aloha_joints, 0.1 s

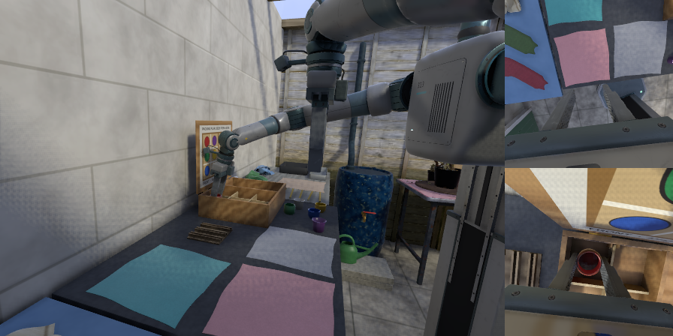R joints 75 33 -95 67 -107 66 -125, 770 -302 69, 20 -6 -98, -27 -96 0, 48. L joints 91 49 -80 126 -83 98 -117, 481 220 329, 0 0 -100, -27 -96 0, 59. Torso joints 810. Base. Camera 598 725 409, 2 -98 -19, -100 -3 4
[1.595, 0.849, -1.399, 2.205, -1.445, 1.711, -2.050, 0.46, 1.309, 0.582, -1.650, 1.175, -1.875, 1.151, -2.186, 0.38, 0.810, 0.000, 0.000, 0.000]

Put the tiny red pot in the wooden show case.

[1.595, 0.849, -1.399, 2.204, -1.445, 1.711, -2.050, 0.46, 1.305, 0.578, -1.651, 1.168, -1.875, 1.148, -2.188, 0.34, 0.810, 0.000, 0.000, 0.000]
